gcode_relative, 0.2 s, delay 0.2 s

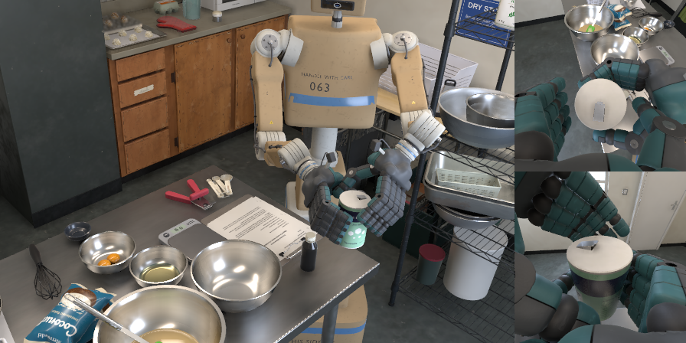R 761 -5 213, 76 57 -31, 61 -80 1, 73, tips 0 -52 180, 43 47 183, 14 47 183, -14 47 183, -43 47 183. L 756 1 258, 32 -63 -70, -89 -46 1, 123, tips 0 75 181, 43 -73 184, 14 -73 184, -14 -73 184, -43 -73 184. Camera 1987 -273 1113, -85 1 -53, -1 100 3

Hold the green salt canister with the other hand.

T1 G91 G1 X0.0 Y0.0 Z0.0 A0.0 B0.0 C0.0 S58.6
T2 G91 G1 X0.2 Y-0.2 Z-0.1 A0.0 B0.0 C0.0 S156.4
T2 M100 (index) 0.0 3.3 0.0
T2 M100 (middle) 0.0 3.3 0.0
T2 M100 (ring) 0.0 1.3 0.0
T2 M100 (little) 0.0 3.3 0.0
